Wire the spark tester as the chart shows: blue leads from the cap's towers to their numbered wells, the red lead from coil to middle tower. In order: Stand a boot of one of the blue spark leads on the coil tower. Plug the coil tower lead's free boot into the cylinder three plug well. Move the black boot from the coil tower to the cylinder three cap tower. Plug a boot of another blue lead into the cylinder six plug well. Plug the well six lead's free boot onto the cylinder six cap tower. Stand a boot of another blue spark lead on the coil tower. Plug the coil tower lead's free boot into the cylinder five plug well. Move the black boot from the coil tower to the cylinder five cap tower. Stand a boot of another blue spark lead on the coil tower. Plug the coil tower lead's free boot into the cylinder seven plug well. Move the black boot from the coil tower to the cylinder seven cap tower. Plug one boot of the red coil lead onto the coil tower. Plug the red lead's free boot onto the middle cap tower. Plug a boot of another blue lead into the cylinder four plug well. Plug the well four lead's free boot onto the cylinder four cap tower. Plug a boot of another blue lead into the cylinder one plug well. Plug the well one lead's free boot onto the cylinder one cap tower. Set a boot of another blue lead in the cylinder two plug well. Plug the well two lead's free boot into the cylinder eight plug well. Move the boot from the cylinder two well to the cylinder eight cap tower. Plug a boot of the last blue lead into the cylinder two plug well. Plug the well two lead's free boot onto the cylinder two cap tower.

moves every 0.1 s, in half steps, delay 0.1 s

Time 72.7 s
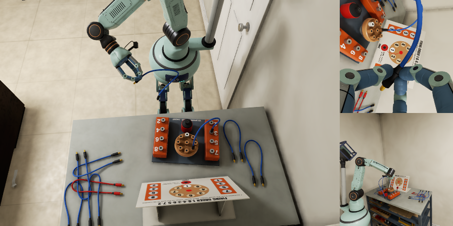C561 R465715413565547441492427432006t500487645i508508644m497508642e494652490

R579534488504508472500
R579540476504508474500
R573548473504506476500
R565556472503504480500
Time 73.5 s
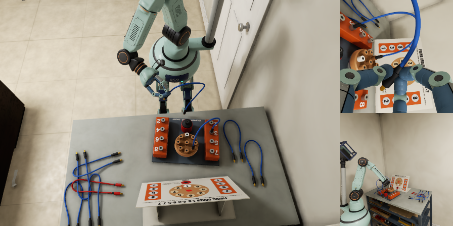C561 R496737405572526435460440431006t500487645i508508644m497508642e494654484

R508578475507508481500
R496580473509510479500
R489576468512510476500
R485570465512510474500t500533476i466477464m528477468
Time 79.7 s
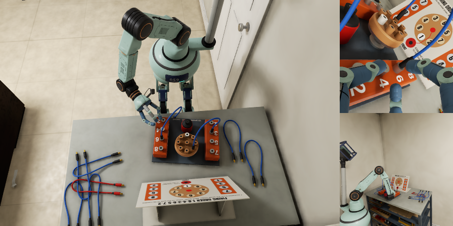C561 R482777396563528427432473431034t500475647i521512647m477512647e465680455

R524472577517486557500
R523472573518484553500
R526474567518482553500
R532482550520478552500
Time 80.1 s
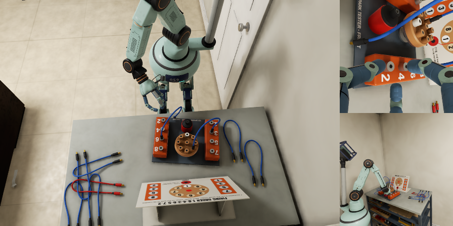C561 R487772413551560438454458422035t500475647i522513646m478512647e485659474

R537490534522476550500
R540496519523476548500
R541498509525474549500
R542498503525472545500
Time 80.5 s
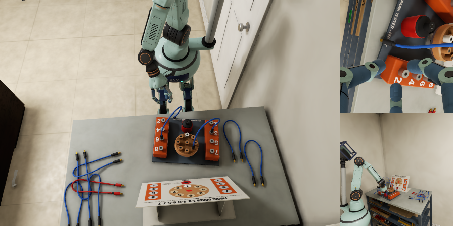C561 R494771421532585457485460410035t500475647i522513646m478512647e504651491

R542498501524472542500
R538502502523476536500
R530502501520482528500
R514502500512490514500
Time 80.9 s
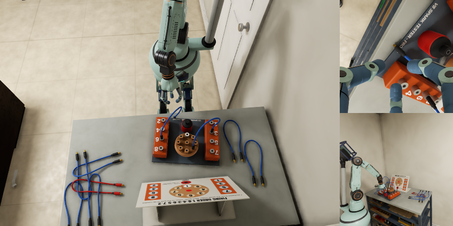C561 R503771422511597477513476404035t500475647i522513646m478512647e508650496

hold
hold
R500500502
hold
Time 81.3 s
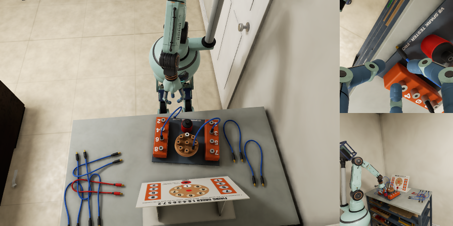C561 R503771422508598481517480404035t500475647i522513646m478512647e508650495

R499506496504492499500t500501500m501500500
R494518485512478498500
R492530472517462495500
R490540464522452489500
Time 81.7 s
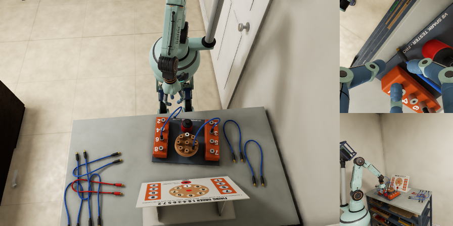C561 R503774420511599488527485405034t500475647i522513646m479512647e507651490

R488544462523446485500
R488546460521446483500
R492548464519450481500
R499548469515458482500
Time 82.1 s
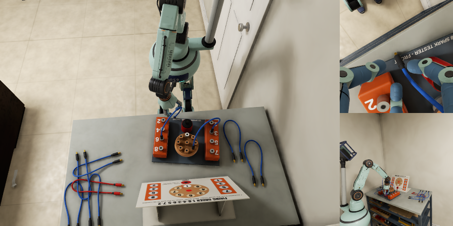C561 R501783412523597511562495422034t500476647i522513646m479512647e502660467

R507546479508472487500
R518546489503484492500
R521542497501494496500
R516532503
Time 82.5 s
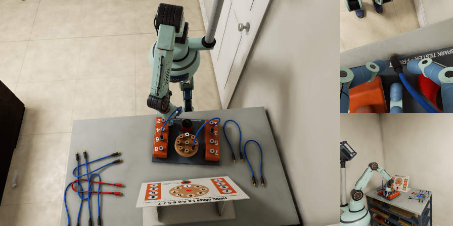C561 R504794408528593522575493434034t500476647i522513646m479512647e499670452

R508518503
R502508502
hold
R500500500
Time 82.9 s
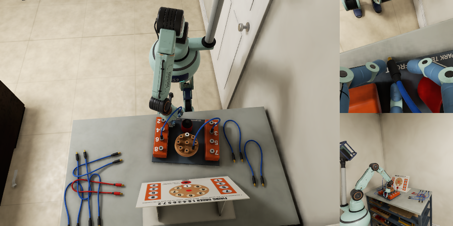C561 R505797409528593522575493434034t500476647i522513646m479512647e499672449

hold
R502500498t500505500i496498500m504497500
R504500499
Rt500506500i490494500m510494500
Rt500506500m505498500
Rt500506500i496497500m505497500
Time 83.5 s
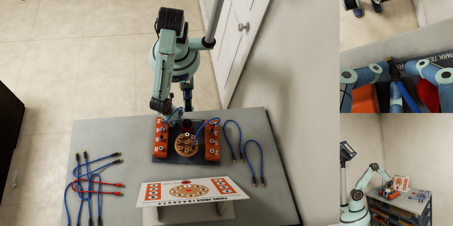C561 R506797408528593522575493434023t500480647i517510647m483509647e499672449

Rt500504498i496498498m505497498
Rt500516490i480488486m521488486
Rt500527482i468481472m532481472
Rt500528481i467481469m534481469
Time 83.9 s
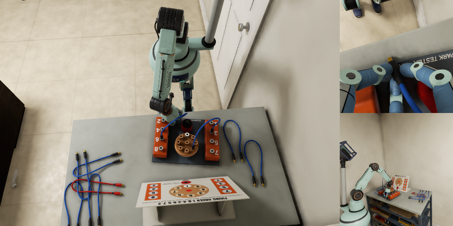C561 R506797408528593522575493434011t500486646i512507646m489506646e499672449

Rt500531477i463479463m537480463
Rt500532475i463478461m539480460
Ri463478461
hold
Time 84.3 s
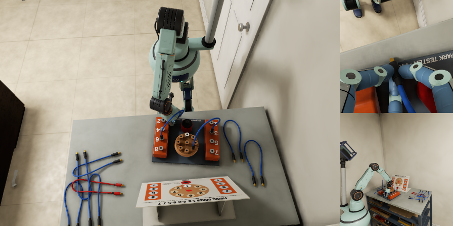C561 R506797409528593522575493434008t500488644i510506644m490504645e499672449

hold
R500486498500502502500
R503466496497508506500
R505442497492516511500
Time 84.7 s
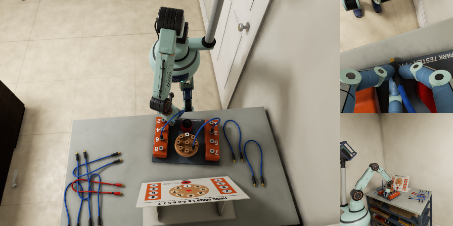C561 R505796408528594522575493434007t500488644i510507644m490504645e500672450

R505424493489526516500t500531477i463477460m539481459
R507416481487532518500
R510412465485536520500
R515422448483538518500
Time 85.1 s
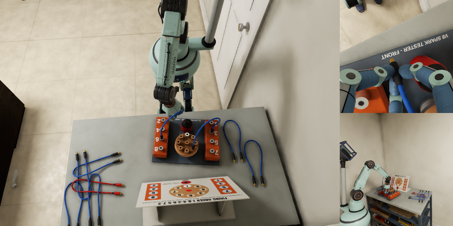C561 R506781406520597510562495422007t500488644i510506644m490505644e504662463

R519440434481538515500
R523462421479538515500
R526476411478538513500
R527486407478538511500
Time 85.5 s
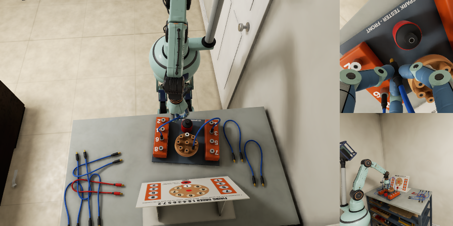C561 R510767391508599492539490408007t500488644i510506644m490505644e508659469

R527492409476536508500
R524496413476532508500
R521500422481526507500
R515504434485520504500
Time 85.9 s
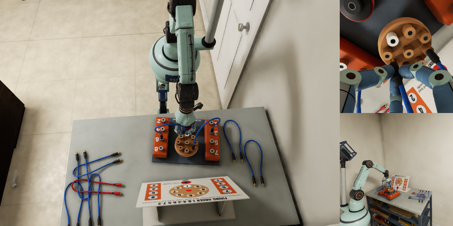C561 R515765371496597475514476404007t500488644i510506644m490505644e511663462

R512506441488516502500
R508506453490512500500t500531476i462478460m538479459
R506506464492508501500t500530478i464479464m537479463
R503502478t500530477i463479463m537480462
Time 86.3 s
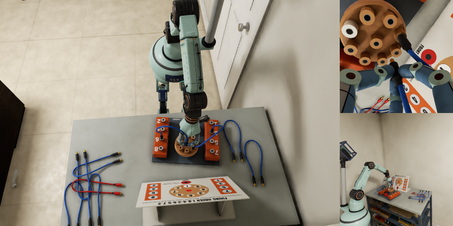C561 R518766358491594468503468405007t500488644i510506644m490505644e514668455

R501502492498502500500t500532476i462478460m539479459
hold
hold
hold
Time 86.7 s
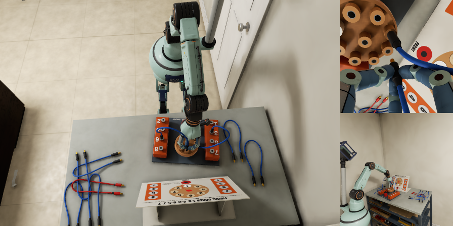C561 R518766355490593466500466406007t500488644i509507644m489504644e514669453

R502508502502500500500
R504514503504500501500
R503520505506500501500
R501522504
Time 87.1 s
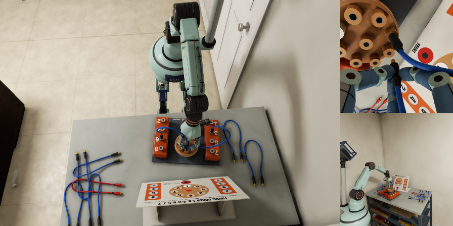C561 R519767356490594467501467406007t500488644i506508643m488502644e515669453

R500518502
R496512497502500502500i471472464m541489461
R495508495t500516488i493474486m530502479
R497506495t500503501i506482502m520510494
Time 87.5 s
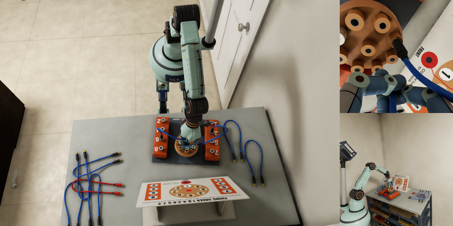C561 R519771356490594469501469405020t500508632i477508625m500478630e515671451

R498506498t500499504i510485506m516513499
R500506500t500496506i512485508m515514501
R500506500t500495507i513486509m515515502
R502506500t500491509i518488512m510518506
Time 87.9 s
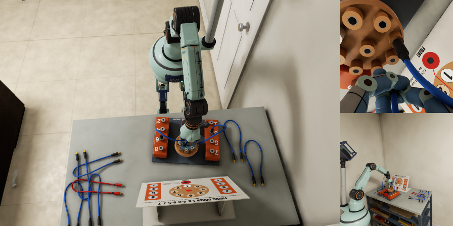C561 R518772355490594469501469405022t500511634i478509630m496479636e515672450

Rt500492508i518489511m509519506
Rt500493506i517488509m510518504
hold
Ri508485502m514513499
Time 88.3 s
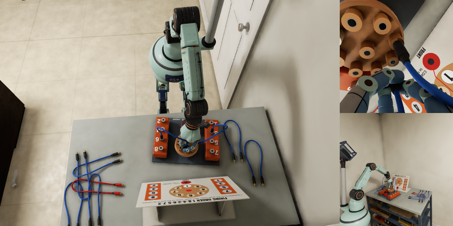C561 R518773356490594469501469405010t500503644i489513642m490485645e515672450

Rt500500501m514513499
R500496500i503487499m513512499
R500490500
R500486500t500488501i510497499m499515500
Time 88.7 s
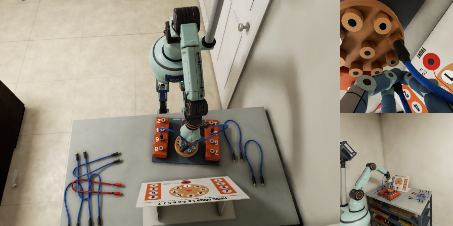C561 R518773356490594469501469405001t500501646i499510648m492489646e515672450

Rt500487501i514497498m495519500
R496496497i516496498m496518501
R493498493i514496499m500510500
R491502492i509497499m501503500
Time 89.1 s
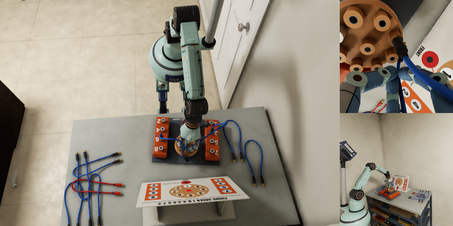C561 R518771355490594469501469405007t500490646i509507645m488504646e515671451

R495504495t500499500i506498500
R500508498i502499501
R502510500i499500501m501500500
R500510500i497501501
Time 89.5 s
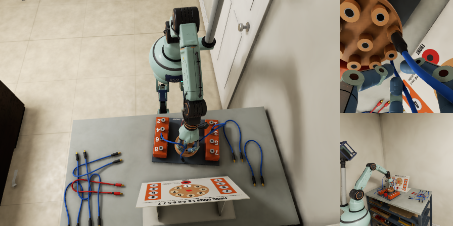C561 R517772354490594469501469405014t500488647i518504645m489507646e514672450

R500510500i496501501
R500510500i496501501
Ri496501501
Ri496501500
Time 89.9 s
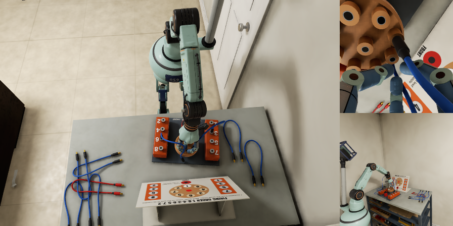C561 R517774354489594469501469405011t500487647i514506647m489506646e514673449

hold
Ri498500500
R500496500i498500500
R500492500
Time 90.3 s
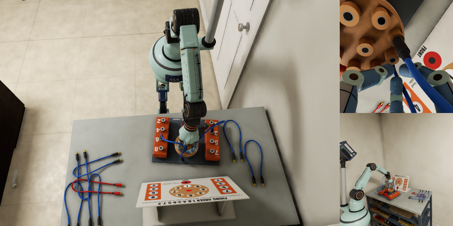C561 R517774354489594469501469405009t500487647i511507647m489506646e514673449

R500484500
R500478500i500499500
R500482500i501500500
R500492500i501500500
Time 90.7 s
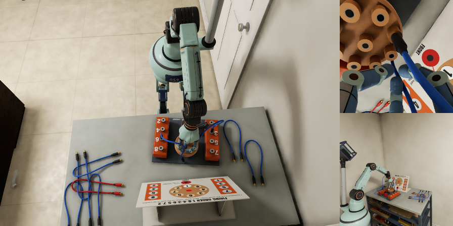C561 R517771354489594469501469405009t500487647i509507647m489506646e514672450

hold
hold
R504494503
R505488505500500498500
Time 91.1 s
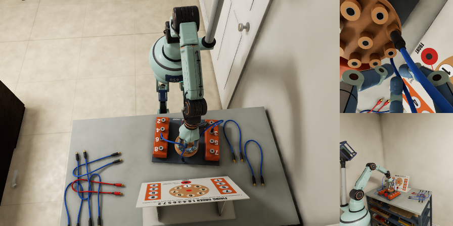C561 R517770354489594469501469405009t500488647i510507647m489506646e514671450

R507488505
R506490503
R504494503
hold
